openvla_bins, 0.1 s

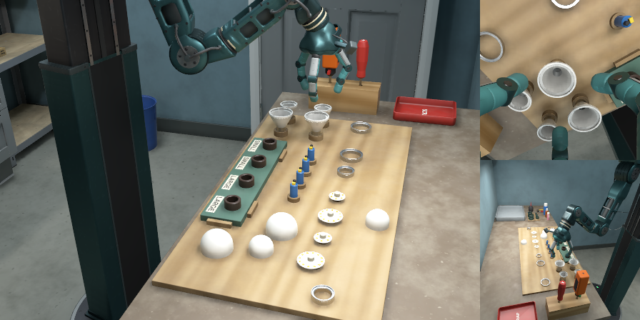R 188 -169 1360, 3 88 47, -99 10 -12, 72, tips 0 -45 152, 38 22 153, -38 22 153. Base. Camera 642, -3 -88 -47

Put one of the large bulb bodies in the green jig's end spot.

128 128 129 128 128 128 124 128 128 128 128 128 128 128 128 128 128 128 128
